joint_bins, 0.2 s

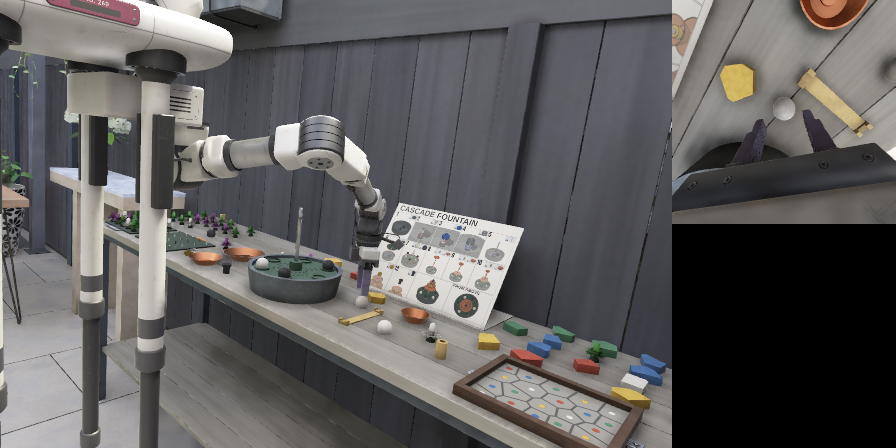R joints 73 107 -115 103 -78 63 62, 685 -224 57, 1 0 -100, -61 -79 -1, 52. Torso joints 688. Base. Camera -300 -1004 446, 73 67 -17, 69 -72 11

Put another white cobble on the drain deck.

126 124 124 124 125 126 127 120 128 128 128 128
